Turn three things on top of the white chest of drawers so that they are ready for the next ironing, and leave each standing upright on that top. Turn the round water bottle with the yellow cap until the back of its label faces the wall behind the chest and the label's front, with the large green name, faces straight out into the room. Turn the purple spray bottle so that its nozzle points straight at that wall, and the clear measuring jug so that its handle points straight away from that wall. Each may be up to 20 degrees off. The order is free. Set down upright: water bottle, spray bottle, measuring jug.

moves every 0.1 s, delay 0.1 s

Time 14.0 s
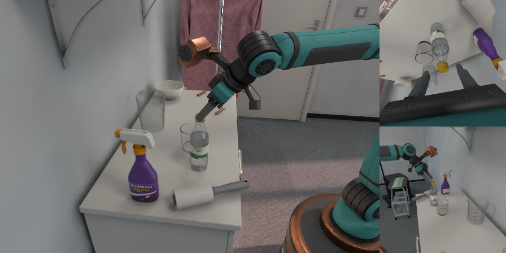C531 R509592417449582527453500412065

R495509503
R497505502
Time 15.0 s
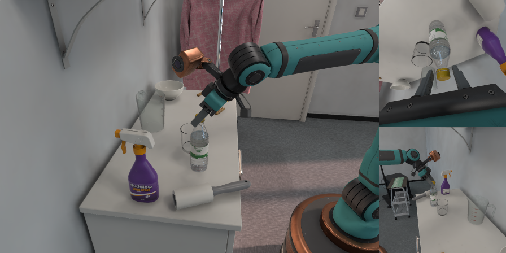C531 R507596418449582527453500412028

hold
hold
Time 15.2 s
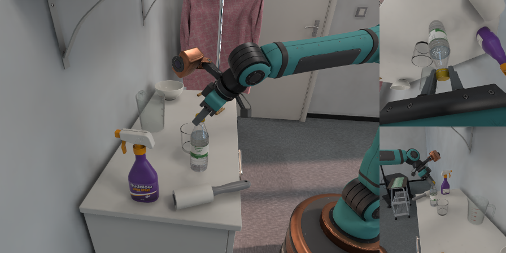C531 R507596418449582527453500412028

R501496499
R501492499
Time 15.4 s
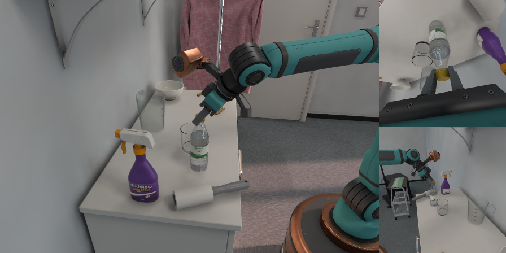C531 R507596418449582528453501412028

R501487499
R502484500
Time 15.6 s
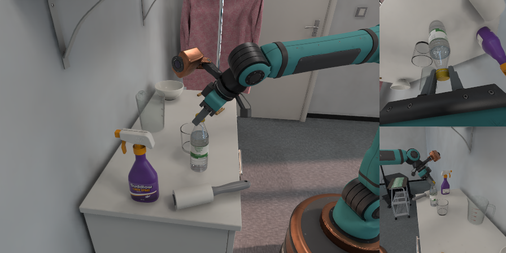C531 R507595418449582527453500412028

R502485500
R502489499
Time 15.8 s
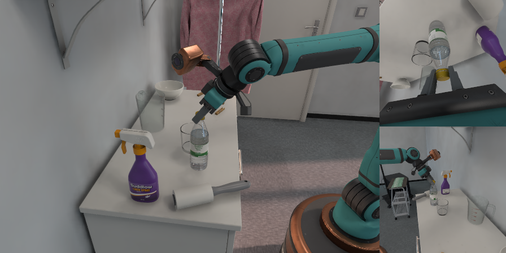C531 R507592418449582527453500412028

hold
R502496499
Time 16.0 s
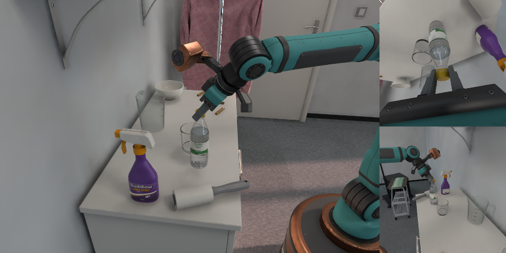C531 R507591418449582527453500412028

hold
hold
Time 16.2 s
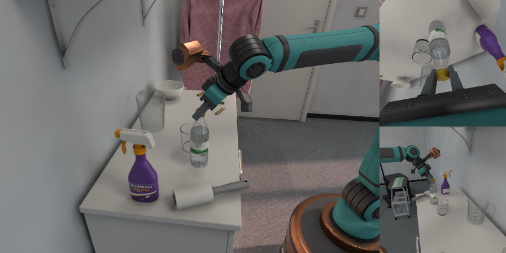C531 R507591418449582527453500412028

R502498500500497501500
R501498499500494501500
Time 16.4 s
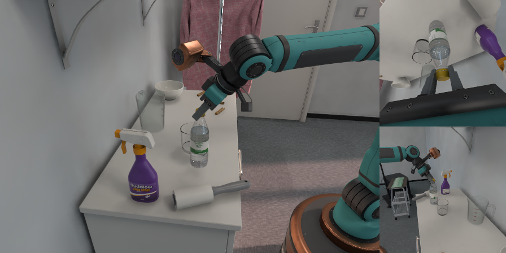C531 R507591418449582527453500411028

R501497499500488500500
R501497498500483500500
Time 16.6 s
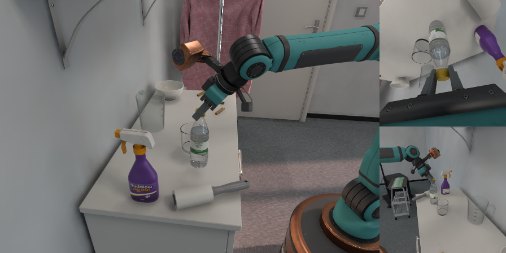C531 R507591418447581524458500409028

R501498498500478500500
R501498498500475500500
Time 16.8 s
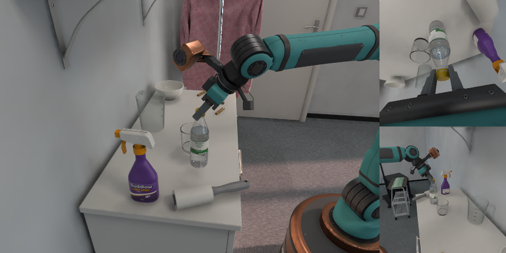C531 R507591418445582519468500405028

R501498497500474501500
R501497497499474501500
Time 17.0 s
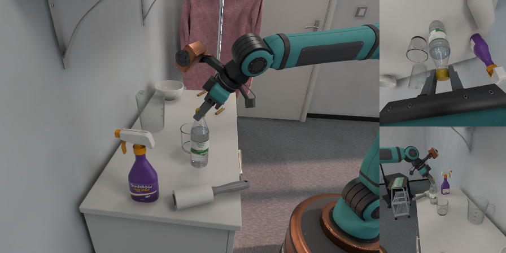C531 R507592418444582513479501402028

R501497497499474501500
R501497497499473500500
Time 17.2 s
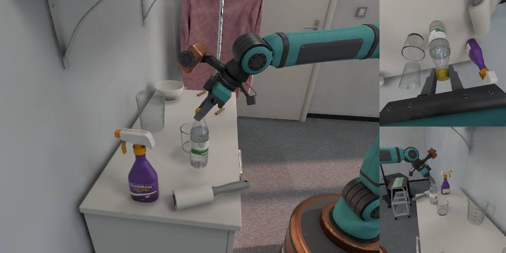C531 R507591417442581504493500400028

R501498497500473500500
R502498497500473500500
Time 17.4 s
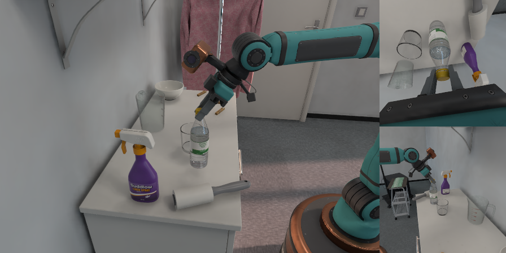C531 R507591417443582494511500401028

R502497497500473500500
R502497497500473500500
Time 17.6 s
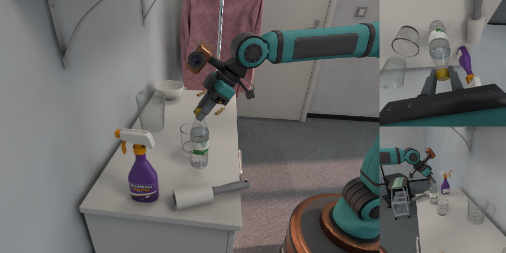C531 R507591416444582485526500403028

R502497497500473500500
R502498497500473501500
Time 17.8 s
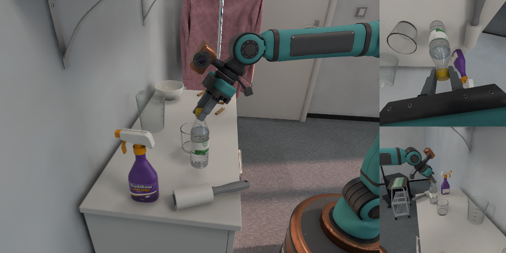C531 R507591416446582479536500407028

R503497498499474500500
R503497498499474500500
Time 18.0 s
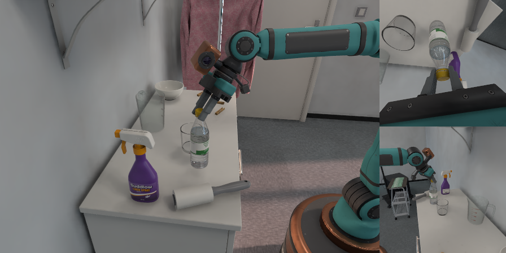C531 R507591416451582470553501415028

R503498498499474500500
R503500497500473500500
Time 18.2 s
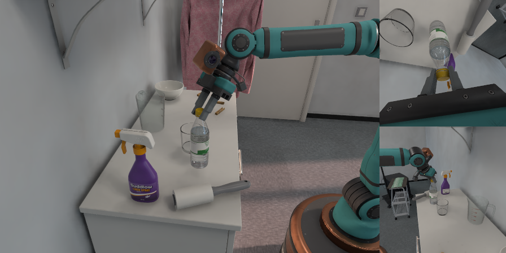C531 R507591415454582465561500421028

R503502498500474500500
R504504498500476500500
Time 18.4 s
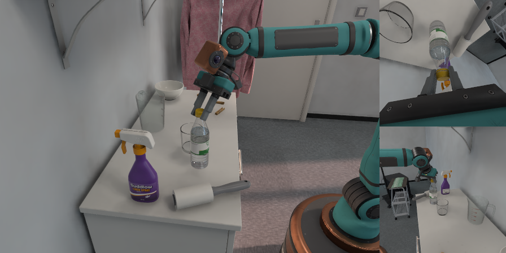C531 R508592415461582457575500434028

R503508499500480500500
R503508499500486500500
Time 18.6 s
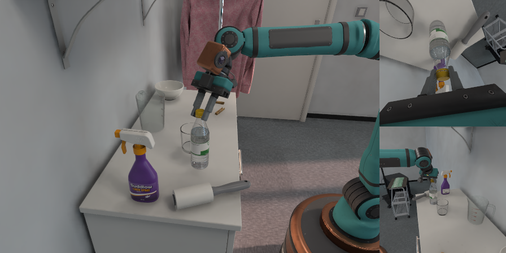C531 R508593415466582453581500441028

R502507499500492500500
R502505499
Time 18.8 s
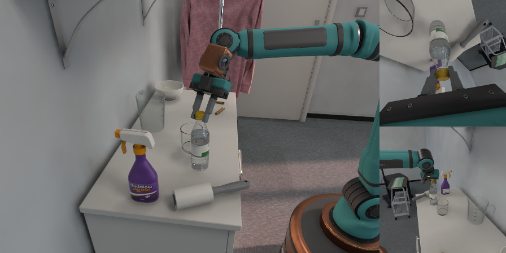C531 R508594415469582451585500447028

hold
R501501500500499500537
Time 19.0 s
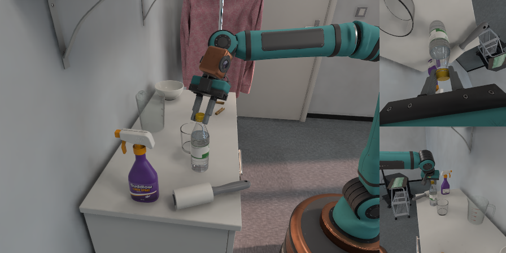C531 R508596415471582450586500449028

hold
hold
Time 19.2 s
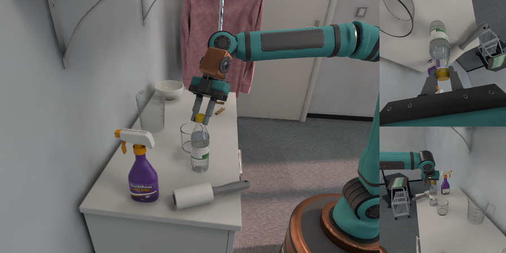C531 R508596415471582450586500450056

hold
hold
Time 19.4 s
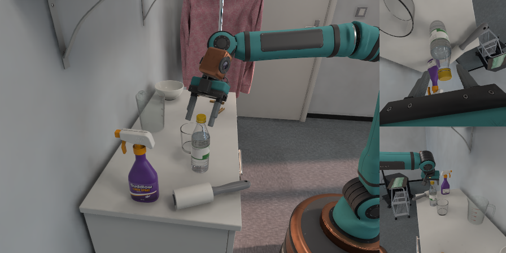C531 R508596415471582450586500450065

hold
hold
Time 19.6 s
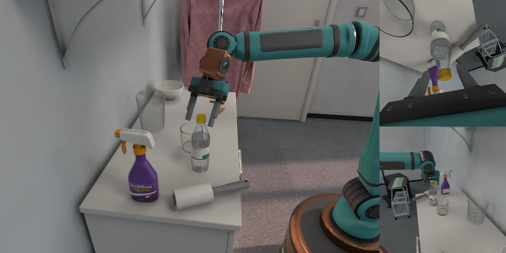C531 R508596415471582450586500450065

R504493503
R506486508500500500479
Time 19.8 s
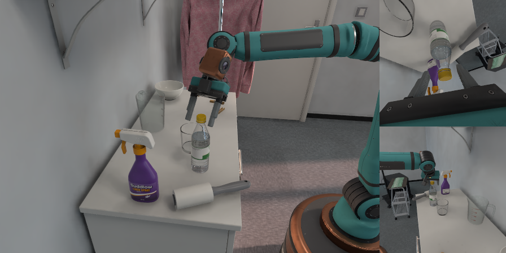C531 R508596415471582450586500450065

R508475518
R507469528500499501500
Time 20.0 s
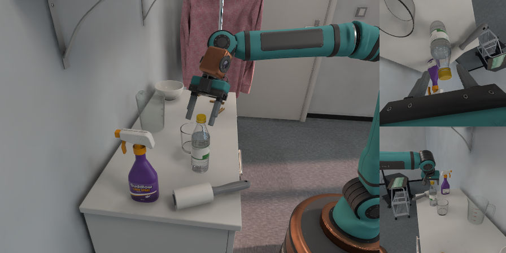C531 R509594416471582450586500450049

R498471542500497501500
R488478553500495502500
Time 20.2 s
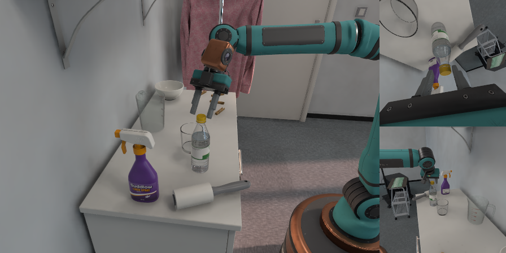C531 R510589421471581450587500450044

R478487562500493502500
R473493566499493502500
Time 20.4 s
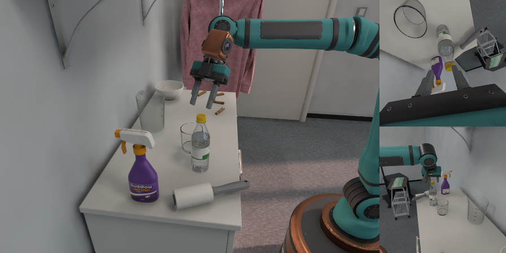C531 R508586429472581449588501453044

R471497568499492502500
R471500568499492502500
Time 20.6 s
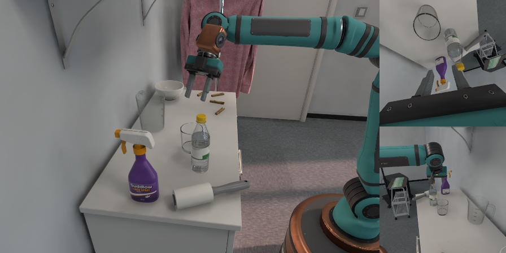C531 R503585440473580447590502456044

R470502568500492503500
R470504568500492503500
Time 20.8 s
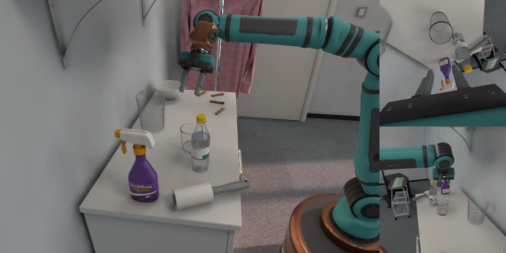C531 R498585451474580445592502461044

R470507568499492503500
R470510568499493503500
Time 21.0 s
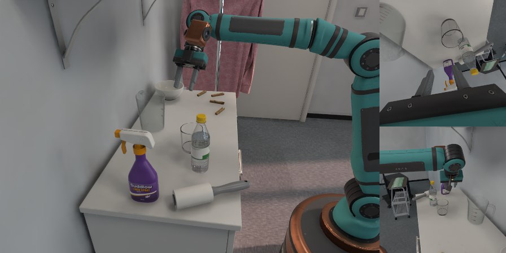C531 R492586464476579444594504466044

R471512567499493503500
R472512563499493503500
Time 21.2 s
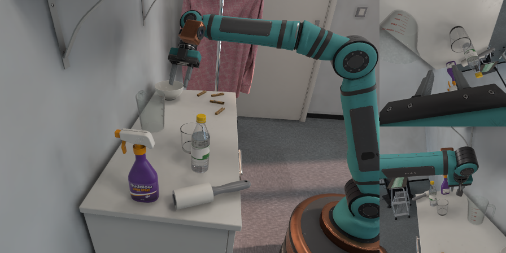C531 R487588475477578442595506469044

R478510551500494502500
R485508536500496502500
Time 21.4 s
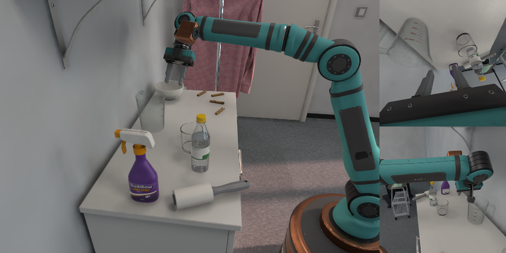C531 R483590485478578441596507473044

R492504521
R497501512500499501500
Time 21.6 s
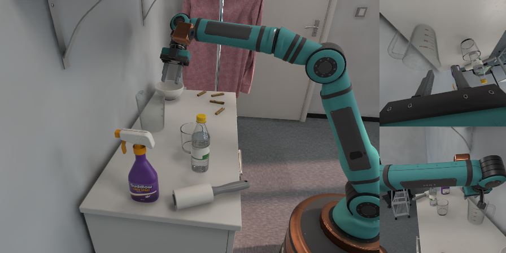C531 R481591489479578441596507474044

hold
hold
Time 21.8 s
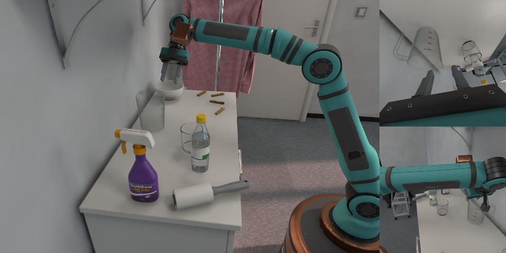C531 R480592490478578441596508475044

hold
hold
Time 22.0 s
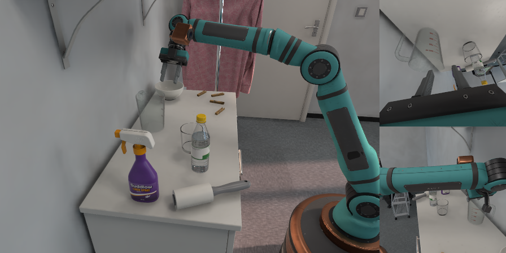C531 R480592491479577441597508475044

R499505494
R497513487500499500500
